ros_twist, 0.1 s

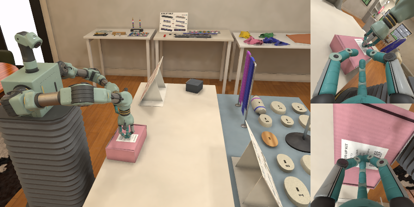R 520 -20 94, 1 0 -100, -94 35 -1, 0, tips 0 -5 146, 6 4 146, -6 5 146. L 458 157 156, 51 -84 -18, -19 -32 93, 24, tips 0 20 147, 17 -10 146, -18 -10 147. Base. Camera 843 -1144 942, -12 87 -48, 99 13 -2

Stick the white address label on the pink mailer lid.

right_twist: {linear: {x: -0.005, y: -0.006, z: 0.068}, angular: {x: 0.00, y: 0.00, z: 0.00}}
right_gripper: {position: 0.001}
right_thumb: {thumb_x: 0.000, thumb_y: 0.000, thumb_z: 0.000}
right_index: {index_x: 0.000, index_y: 0.000, index_z: 0.000}
right_middle: {middle_x: 0.000, middle_y: 0.000, middle_z: 0.000}
left_twist: {linear: {x: 0.003, y: 0.001, z: -0.002}, angular: {x: 0.00, y: 0.00, z: 0.00}}
left_gripper: {position: 0.024}
left_thumb: {thumb_x: 0.000, thumb_y: 0.000, thumb_z: 0.000}
left_index: {index_x: 0.000, index_y: 0.000, index_z: 0.000}
left_middle: {middle_x: 0.000, middle_y: 0.000, middle_z: 0.000}
cmd_vel: {linear: {x: 0.000, y: 0.000}, angular: {z: 0.00}}
